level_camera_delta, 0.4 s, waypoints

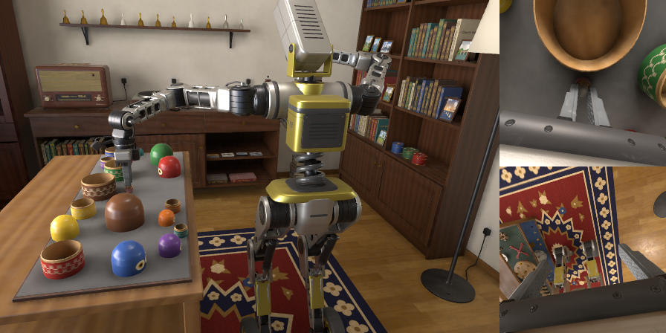R 263 267 1513, 0 100 0, 98 0 19, 110. L -397 469 1035, 0 100 0, -19 0 98, 16. Camera 519, 1 36 93, 100 -3 0

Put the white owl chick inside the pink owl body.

R500500500 L500506500500500500497
